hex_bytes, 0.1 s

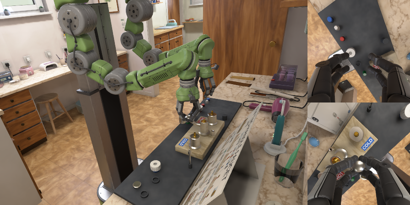R 104 456 766, 0 100 0, -99 0 -12, 0, tips 19 -8 145, 18 8 145, -18 6 145, -18 -7 145. L 227 451 1006, 0 100 0, 42 0 -91, 46, tips 19 31 147, 18 -31 147, -18 -31 147, -18 31 147. Base. Camera 593, -4 43 90, 99 10 0

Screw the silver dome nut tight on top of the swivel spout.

8097B37D97F77FB63BFFF800800800800800800800800800800800800800800800800800800A27800800800800800800800800800800800800800800800
